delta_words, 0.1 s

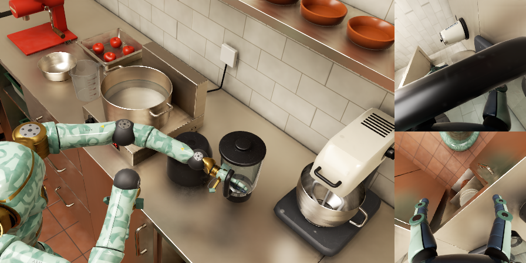R -118 961 633, 0 100 0, 4 0 100, 83, tips 0 -50 96, 0 49 97. L 217 956 757, 85 19 -50, 7 89 46, 28, tips 0 20 96, 0 -19 96. Camera 1120, 5 69 72, 100 -7 0

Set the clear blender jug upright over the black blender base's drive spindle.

R right 0 tipaway 0 L left 1 up 20 away 1 tipaway 1 cw 1 open 7t500503500i500496500
